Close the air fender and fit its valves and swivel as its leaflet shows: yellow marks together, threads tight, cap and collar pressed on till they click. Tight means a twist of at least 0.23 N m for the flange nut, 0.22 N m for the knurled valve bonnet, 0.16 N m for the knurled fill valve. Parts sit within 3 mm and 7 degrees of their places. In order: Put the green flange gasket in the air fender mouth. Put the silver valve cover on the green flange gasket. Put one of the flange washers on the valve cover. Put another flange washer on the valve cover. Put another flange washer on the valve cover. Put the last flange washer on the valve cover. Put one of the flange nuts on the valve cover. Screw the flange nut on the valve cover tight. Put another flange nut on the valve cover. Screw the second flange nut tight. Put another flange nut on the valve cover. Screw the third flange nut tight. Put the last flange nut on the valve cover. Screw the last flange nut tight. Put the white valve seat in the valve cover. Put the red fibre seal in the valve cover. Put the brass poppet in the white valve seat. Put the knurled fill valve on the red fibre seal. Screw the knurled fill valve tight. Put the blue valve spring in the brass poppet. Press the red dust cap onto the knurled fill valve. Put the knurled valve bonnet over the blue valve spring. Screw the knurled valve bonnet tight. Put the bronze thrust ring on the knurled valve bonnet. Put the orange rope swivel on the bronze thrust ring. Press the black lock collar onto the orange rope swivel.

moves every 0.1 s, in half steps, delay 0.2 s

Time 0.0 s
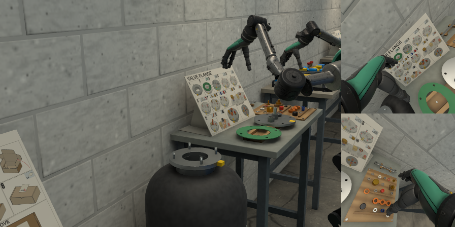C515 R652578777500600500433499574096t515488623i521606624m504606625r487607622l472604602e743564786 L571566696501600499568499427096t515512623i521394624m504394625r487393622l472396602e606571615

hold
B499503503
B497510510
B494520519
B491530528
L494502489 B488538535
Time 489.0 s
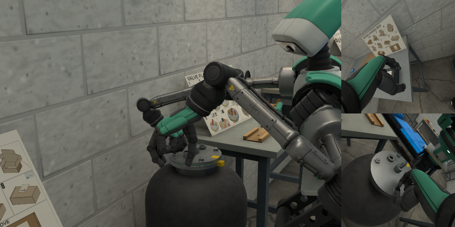C515 R499632607501600501599500484005t518532606i518560609m506545563r490542556l478542551e553569611 L501583463501600501599499484044t515483625i524424625m506423625r490460566l478461560e579578410

R499502504500608502500
R499502504500606502500
R499502504500606500500
R499502504500608502500
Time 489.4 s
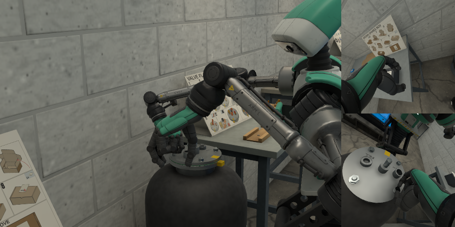C515 R498632607501600501560501420005t518532606i518560608m506545563r490542556l478542551e560569626 L501583463501600501599499484044t515483625i524424625m506423625r490460566l478461560e579578410

R501502504500608502500
R501502504500608502500
R502500502498584502500
R502500500498544502500
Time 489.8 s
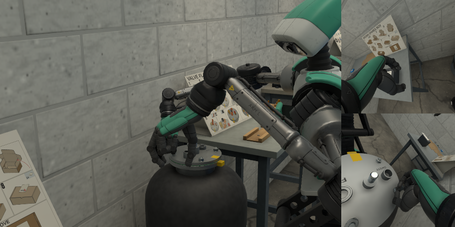C515 R498632607501600501488501401005t518532607i518560608m506545563r490542556l478542551e577567644 L501583463501600501599499484044t515483625i524424625m506423625r490460566l478461560e579578410

hold
R502500500
hold
R502500500500496502500t500503498i501496498
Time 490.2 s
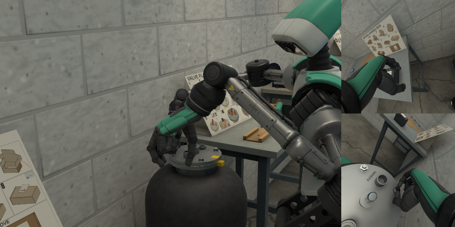C515 R498632607501600499451500413005t517532607i518560609m506545563r490542556l478542551e585565650 L501583463501600501599499484044t515483625i524424625m506423625r490460566l478461560e579578410

R502500500500490502500t500500499i500499500
R502500500500478500500t500499500i500501500
R502498500502460500500t500498500i500502500
R500496500502436500500t500497501i500503500
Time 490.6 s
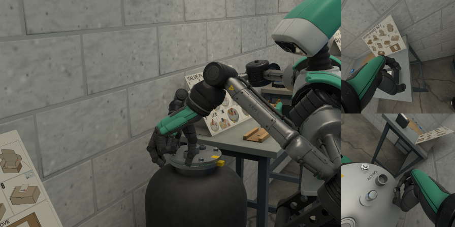C515 R498632607501600499456500410005t517532606i518560609m506545563r490542556l478542551e585566650 L501583463501600501599499484044t515483625i524424625m506423625r490460566l478461560e579578410

R498496500500412500500t500496500i500503500
R498496500500396500500t500496500i499506499m500499504r500500503l500500502
R500494498500390500500t500498500i499504499m500499506r500499504l500499503
R500494498500388500500m500500506r500497505l501497504
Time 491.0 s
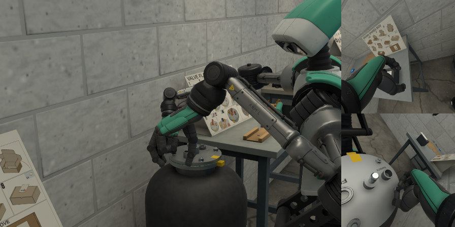C515 R498631608501600500505500400011t517529607i518564609m506545563r490542556l478542551e576568644 L501583463501600501599499484044t515483625i524424625m506423625r490460566l478461560e579578410

R500496498500390498500m500500506r500499506l501498505
R502498498502390498500m500500505l500500503
R502498498502390500500m500499504r500501503l500500503
R502498500502390500500m500500503r500500502
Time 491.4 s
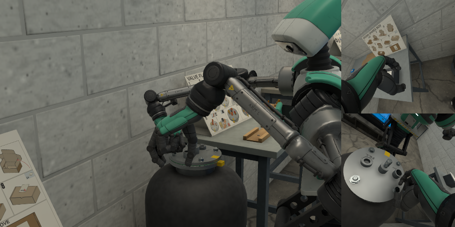C515 R498631608500600500574500433013t517527607i517567608m506544571r490540563l479539556e559570625 L501583463501600501599499484044t515483625i524424625m506423625r490460566l478461560e579578410

R502498502502390500500r500500502
R500498502504388501500l500500501e497468493
R500498502504388501500l500500501
R500498502502390500500
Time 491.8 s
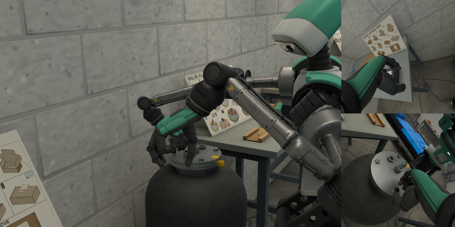C515 R499631607500600499600500505013t517527607i517567608m506544574r490540566l479539558e553568613 L501583463501600501599499484044t515483625i524424625m506423625r490460566l478461560e579578410

R502500502500392500500
R502500500500392500500
R502498500500390500500
R500500500500390500500
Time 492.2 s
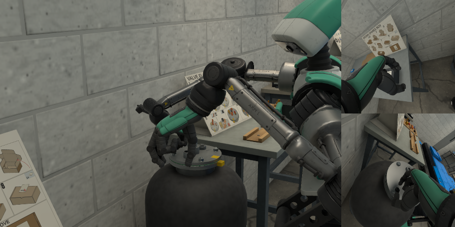C515 R499631608499600500567501574013t517527607i517567608m506544574r490540566l478539559e555560618 L501583463501600501599499484044t515483625i524424625m506423625r490460566l478461560e579578410

R500504500500392500500e539458551
R500506500500392500500
R502506500500392500500
R502504500500416500500
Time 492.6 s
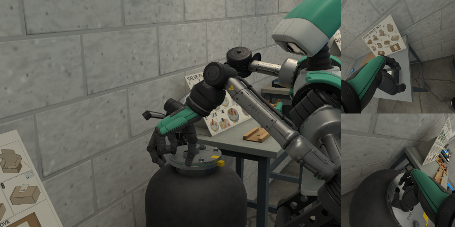C515 R498631608499600500494500600013t517527607i517567608m506544574r490540566l478539559e562551628 L501583463501600501599499484044t515483625i524424625m506423625r490460566l478461560e579578410

R502502500500456502500
hold
hold
hold
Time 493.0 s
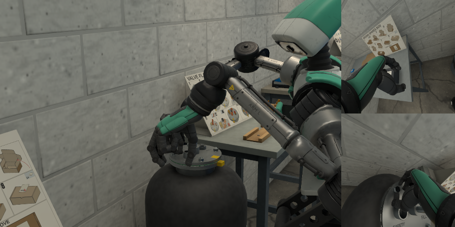C515 R499632608499600500448500585013t517527607i517567608m506544574r490540566l478539559e570547637 L501583463501600501599499484044t515483625i524424625m506423625r490460566l478461560e579578410

Rt500505500i501495500
hold
Ri501495500
Ri500495500
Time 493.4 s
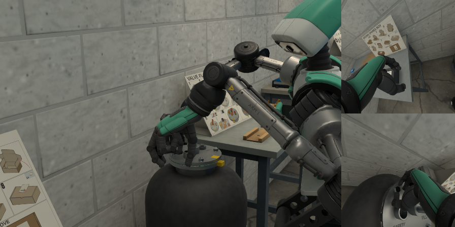C515 R499632608499600500448500585010t517529607i518565608m506544574r490540566l478539559e571547637 L501583463501600501599499484044t515483625i524424625m506423625r490460566l478461560e579578410

Ri500495500
Ri500495500
Rt500499499i500498499
Rt501502498i501497497m500500498r500500498l501500499
Rt500504497i501495496m500500497r500500497l501500497
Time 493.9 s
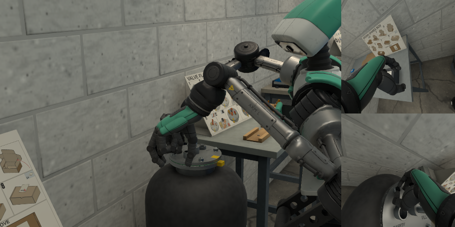C515 R499632608499600500448500586005t517532607i518560609m506544574r490540566l478539559e571547637 L501583463501600501599499484044t515483625i524424625m506423625r490460566l478461560e579578410

Ri501494497m500500497
R500498500500522500500t500505498i501492497m500500497r500500497
R500500500500564500500m500500497r500500497l501500498
R498500500500594500500m500500497l501501498
R498500498500604498500m500500497r500500497l500501498
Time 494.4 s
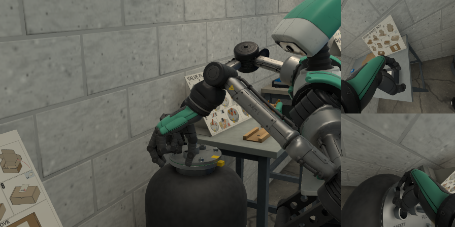C515 R499632608499600499453500588005t518532606i518560608m507544571r490540563l479539556e570548636 L501583463501600501599499484044t515483625i524424625m506423625r490460566l478461560e579578410

R498500498500606498500t501505497m500500497l500500498
R498500500500608500500m500500497r500501497l500500498e460534443
R498500500500608500500
R498500500502608500500m500500497r500501498l500501498
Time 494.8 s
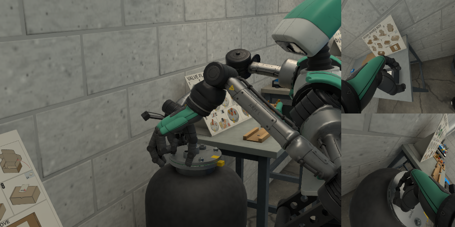C515 R499632608499600500521500598005t517532607i518560609m507544567r490540560l479540554e560554625 L501583463501600501599499484044t515483625i524424625m506423625r490460566l478461560e579578410

R498500500502606500500
R498500500500606500500m500501498r499501498
R498500502500606500500
R498500502500608500500l500501499
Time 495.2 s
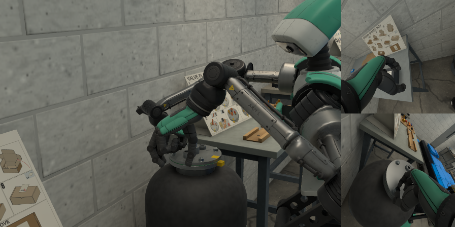C515 R499632607499600501583500556005t517532606i518560609m507544564r490541557l479541552e554562616 L501583463501600501599499484044t515483625i524424625m506423625r490460566l478461560e579578410

R498502502502608500500
R498502502500606502500
R500502502500606502500
R499502504500606500500
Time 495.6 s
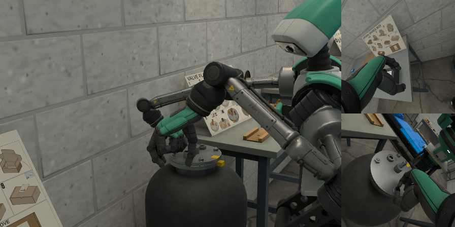C515 R499632607501600501599500483005t518532606i518560609m507545563r490542556l478542551e553569612 L501583463501600501599499484044t515483625i524424625m506423625r490460566l478461560e579578410

R499502504500608500500
R499502504500608500500
R501502504500608502500e578490601
R501502504500608502500
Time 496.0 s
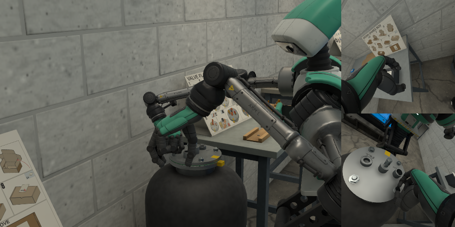C515 R498632607501600501560501420005t518532606i518560609m507545563r490542556l478542551e560570626 L501583463501600501599499484044t515483625i524424625m506423625r490460566l478461560e579578410

R501502504500608502500
R501502504500606502500
R502500502500584502500
R504500501498544502500
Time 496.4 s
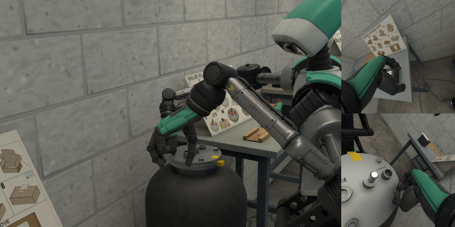C515 R498632607502600501488501401005t518532606i518560609m507545563r490542556l478542551e577568644 L501583463501600501599499484044t515483625i524424625m506423625r490460566l478461560e579578410

hold
hold
hold
R502500500500494500500t501503499i501496498
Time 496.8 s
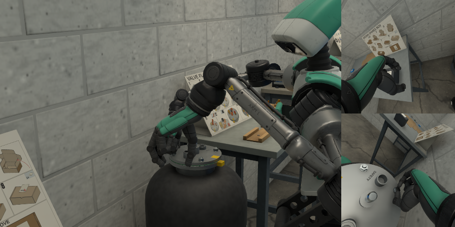C515 R498632607501600499451500413005t517532606i518560609m507545563r490542556l478542551e585566650 L501583463501600501599499484044t515483625i524424625m506423625r490460566l478461560e579578410

R502500500500486500500t500499500i500499500
R502498500502468500500i500501500
R502498500502448500500t500498500i500502500
R500496500500422500500t500497500i500503500
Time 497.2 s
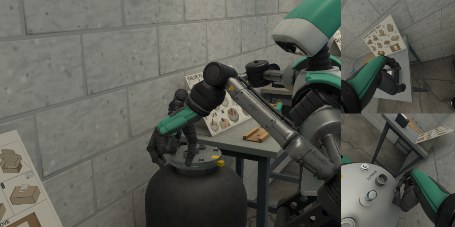C515 R498632607501600499455500411005t517532607i518560609m507545563r490542556l478542551e584566650 L501583463501600501599499484044t515483625i524424625m506423625r490460566l478461560e579578410

R500496500500402500500t500497500i500503500
R500494498500392500500t500496500i499506499m500499504r500500503l500499503
R500494498500390500500t500498500i499504499m500499506r500499504
R500496498500390500500m500500506r500498508l501498506
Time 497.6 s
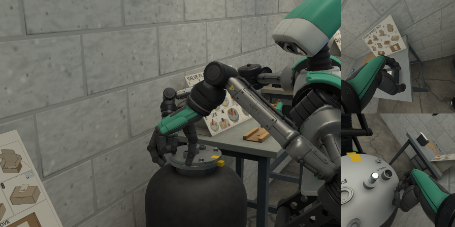C515 R498631608501600501505501400010t517529606i518563609m507545563r490542556l478542551e574569642 L501583463501600501599499484044t515483625i524424625m506423625r490460566l478461560e579578410

R500498498500390500500m500500506l501499503
R502498498502388500500m500500505l500500502
R502498500502388500500m500499504r500500502l500500502
R502498500504390499500r500500502
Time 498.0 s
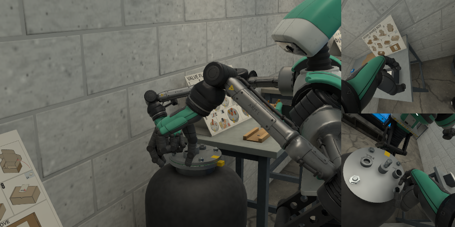C515 R498631608500600500574500433013t517527606i517567608m507544570r490540563l479540556e558570623 L501583463501600501599499484044t515483625i524424625m506423625r490460566l478461560e579578410

R500500500504390501500
R500500502502390500500l500500502e500466502
R499498504502390500500
R502498502502390500500l501500501
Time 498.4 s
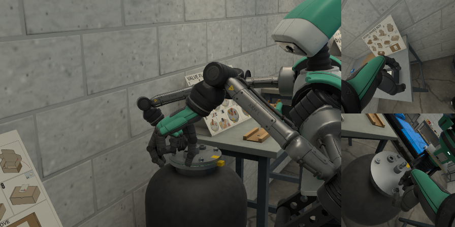C515 R499631607499600500600500505013t517527606i517567608m507543574r490540566l478540558e553567613 L501583463501600501599499484044t515483625i524424625m506423625r490460566l478461560e579578410

R502498500500390500500m500500501
R502498502500390500500
R500498502500392500500
R500502500500392500500
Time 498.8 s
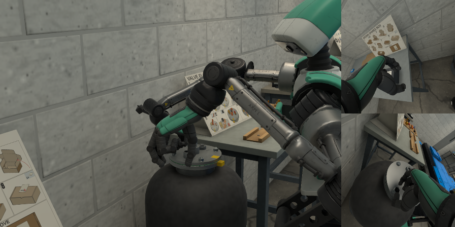C515 R499631608499600500567500575013t517527606i517567608m507543574r490540566l479540559e556559619 L501583463501600501599499484044t515483625i524424625m506423625r490460566l478461560e579578410

R500504500500392500500
R502506500500392500500
R502506500498398500500
R502504500498434502500
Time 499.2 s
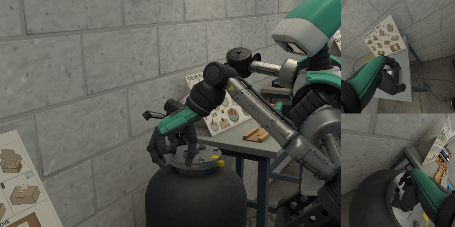C515 R499631608499600500495500600013t517527606i517567608m507543574r490540566l479540559e563551629 L501583463501600501599499484044t515483625i524424625m506423625r490460566l478461560e579578410

R500502500500474502500
hold
hold
hold
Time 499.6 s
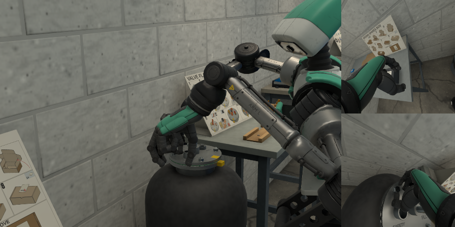C515 R499632608499600499448500585013t517527606i517567608m507543574r490540566l479540559e571548638 L501583463501600501599499484044t515483625i524424625m506423625r490460566l478461560e579578410

hold
Rt500505500i501495500
hold
Ri501495500
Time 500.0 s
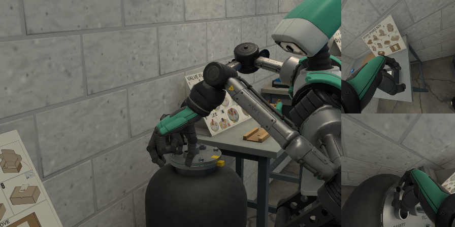C515 R499632608499600500448500585013t517527606i517567608m507543574r490540566l479540559e571549637 L501583463501600501599499484044t515483625i524424625m506423625r490460566l478461560e579578410

Ri500495500
Rt500501500i500495500
Rt500501500i500495500
Rt500499499i500498499
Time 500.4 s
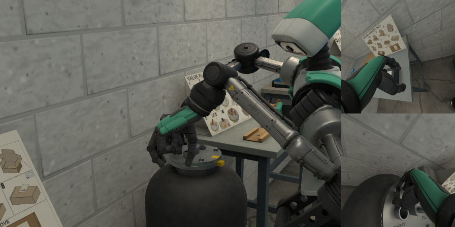C515 R499632608499600499448500586005t517532606i518561608m507543574r490540566l479540559e571549637 L501583463501600501599499484044t515483625i524424625m506423625r490460566l478461560e579578410

Rt501502498i501496497m500500498r500501498l500500499
R502500498t501504497i501494496m500500497r500500497l500500497
Rm500500497
R500498500500524500500m500500497r500500497e485496483
R500500500500564500500m500500497r500500497l501501498
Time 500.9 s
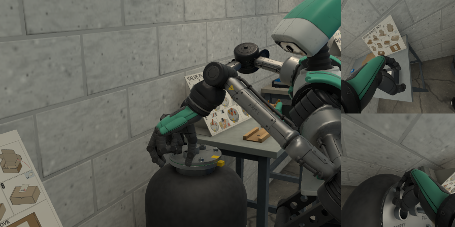C515 R499632608499600499448500586004t518532606i518560608m507543573r490540565l479540558e571549637 L501583463501600501599499484044t515483625i524424625m506423625r490460566l478461560e579578410

R498500500500594500500m500500497l501501498
R498500500500604500500m500500497r500500497l501501498
R498500500500606500500m500500497l500500498
R498500500500608498500m500500497r500501497l500500498
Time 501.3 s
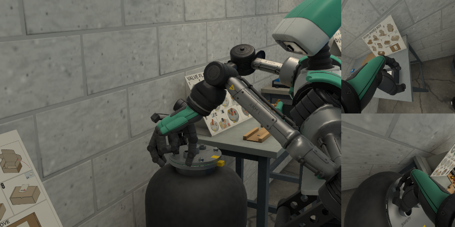C515 R499632608499600499484500599004t518532606i518560608m507543569r490540561l479540555e565550631 L501583463501600501599499484044t515483625i524424625m506423625r490460566l478461560e579578410

R498500500500608498500
R498500500502608500500m500500497r500501498l500501498
R498500500502606500500
R498500500500606500500
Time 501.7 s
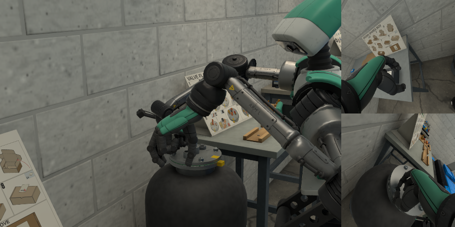C515 R499632608499600500556500583004t518533606i518560608m507543566r490541558l479541553e557559620 L501583463501600501599499484044t515483625i524424625m506423625r490460566l478461560e579578410

R498500502500608500500t500503498m500501499r500501499
R498500502500608500500
R500500502500606500500
R500500502500606500500m500501500r499501499
